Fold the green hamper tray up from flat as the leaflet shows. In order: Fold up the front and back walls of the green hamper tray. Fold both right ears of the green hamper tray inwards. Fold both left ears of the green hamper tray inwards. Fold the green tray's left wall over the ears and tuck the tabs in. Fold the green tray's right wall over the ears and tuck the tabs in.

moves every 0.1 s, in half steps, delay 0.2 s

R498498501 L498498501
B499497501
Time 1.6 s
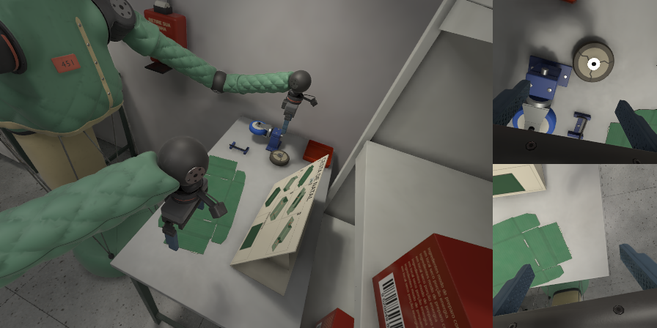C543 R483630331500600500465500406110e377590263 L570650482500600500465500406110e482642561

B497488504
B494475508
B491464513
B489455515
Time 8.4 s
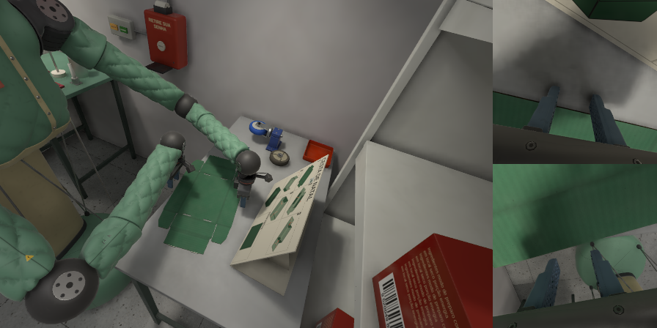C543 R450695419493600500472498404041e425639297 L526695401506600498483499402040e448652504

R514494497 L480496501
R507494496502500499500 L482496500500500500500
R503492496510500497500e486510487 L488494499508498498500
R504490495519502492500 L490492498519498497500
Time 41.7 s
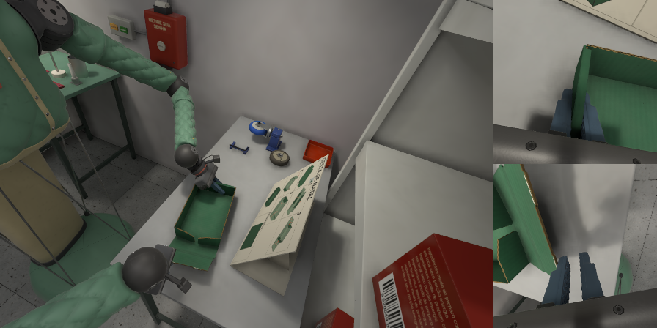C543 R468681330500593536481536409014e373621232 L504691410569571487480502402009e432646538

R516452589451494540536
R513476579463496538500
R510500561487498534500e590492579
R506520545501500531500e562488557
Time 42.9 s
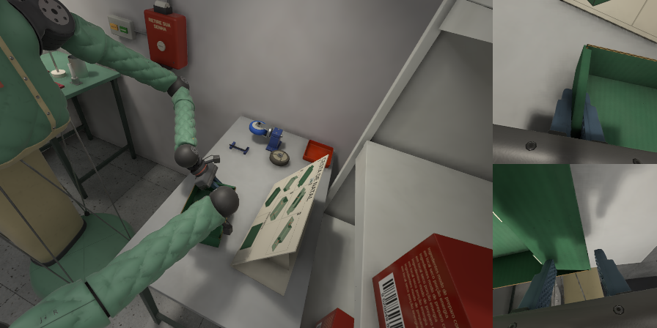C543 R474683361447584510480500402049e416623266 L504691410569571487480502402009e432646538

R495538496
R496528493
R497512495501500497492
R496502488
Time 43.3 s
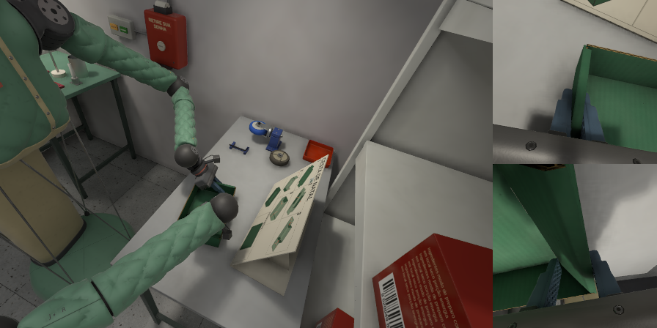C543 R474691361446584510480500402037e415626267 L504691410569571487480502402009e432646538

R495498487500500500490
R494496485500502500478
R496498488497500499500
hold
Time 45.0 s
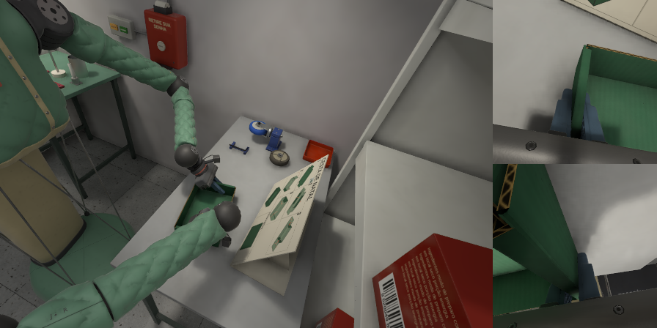C543 R473691357439578511480499402009e417622267 L504691410569571487480502402009e432646537

hold
hold
hold
hold
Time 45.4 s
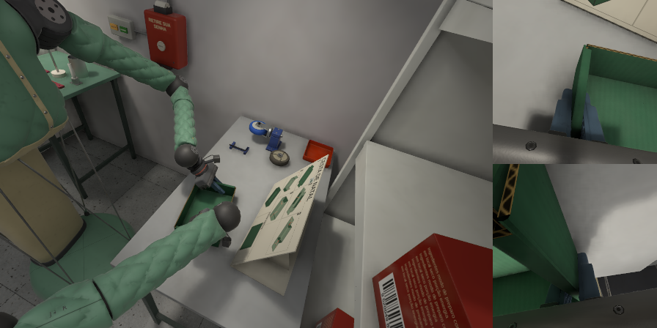C543 R473691357440579511480499402009e417622267 L504691410569571487480502402009e432646537

R496512500499500514516 L499516498503500494516
R496500500496502514500 L499506498
R496492500 L499498498503500494500e506500494
R493484499500500513508e513494511 L499488498503498494508
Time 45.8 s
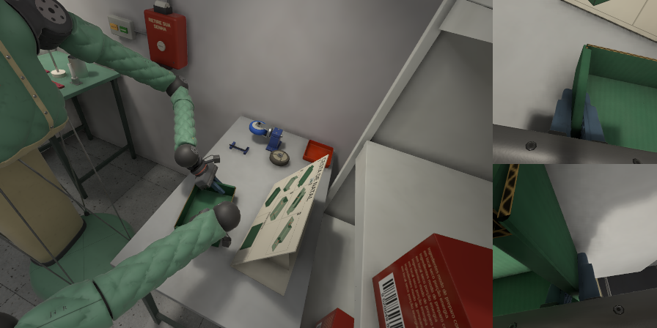C543 R473691358440579510479497402025e417622267 L504691410569571487480502402025e432647537

R491466500505498504500 L497466499498498501500
R493444499505498493519 L493438499494500510519
R495424496502500483500 L490416503498500522500
R495412491498500474525 L492410506504500529525e544454493
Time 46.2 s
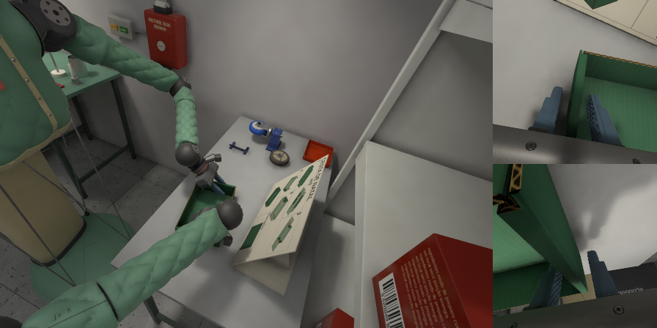C543 R474686358440579511480499402052e417619264 L504686410566574487480501402052e434644538

R495408482496500471500 L498408513506500533500e549448490
R496406475495500469527 L505406522505500536527e546446489
R494414467496500471500 L506414528506500537500e539450493
R491422466497500472512 L506420533506500533512
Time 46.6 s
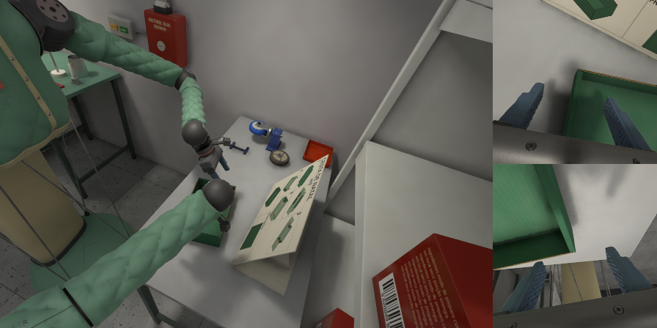C543 R473667354458590508480500402098e413608255 L504667413548587490480500402098e442633538

R490438469497500477500 L504434529505500527500
R492458477498500483500 L502456521504500520500
R495480487497500490500 L501478511502500512500
hold
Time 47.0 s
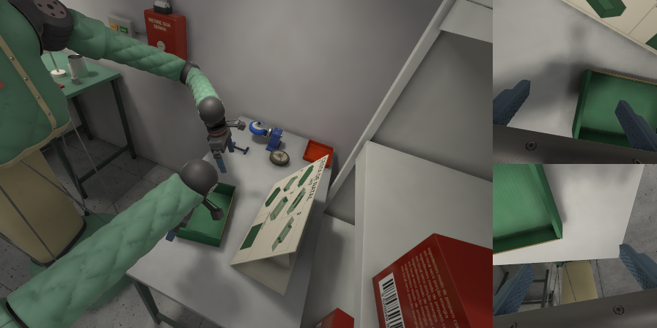C543 R471654349474596506480500402110e407599246 L505654419530595494480500402110e447625539

hold
hold
hold
hold
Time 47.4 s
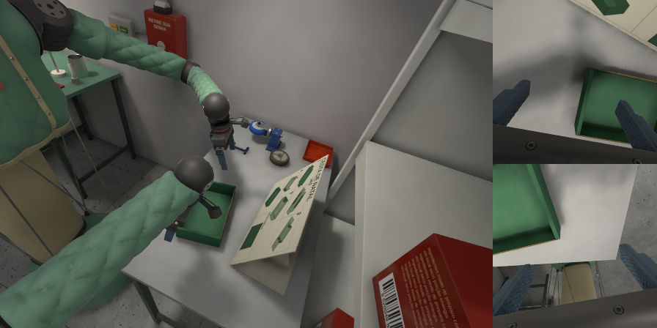C543 R472653348475597505480500402110e407599246 L506653419528596494480500402110e447625538

R495498498
R495500496 L497500499
R495500496
hold
hold
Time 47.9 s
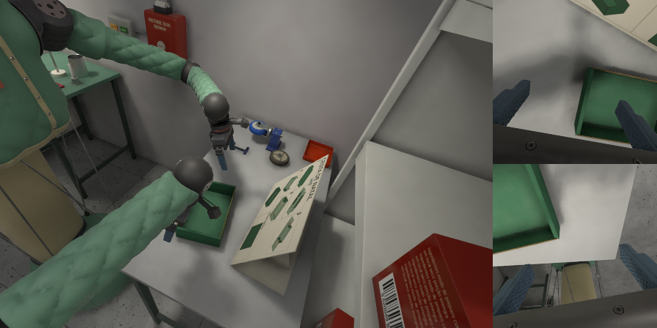C543 R471654348475597505480500402110e406599245 L506653419528596494480500402110e447625538

hold
hold
hold
hold
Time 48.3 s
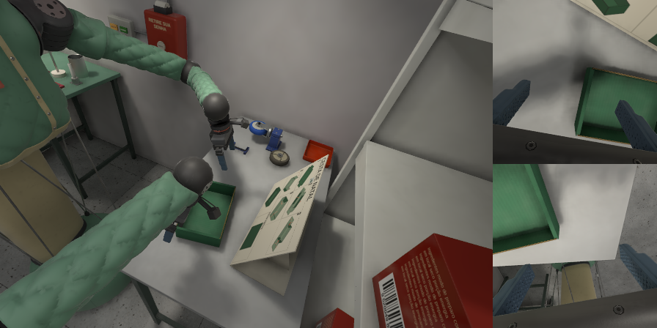C543 R471654348475597505480500402110e406599245 L506653419528596494480500402110e447625538

hold
hold
hold
hold
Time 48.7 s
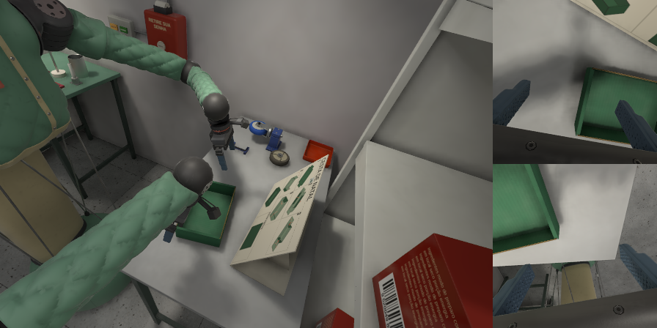C543 R471654348475597505480500402110e406599245 L506653419528596494480500402110e447625538

done
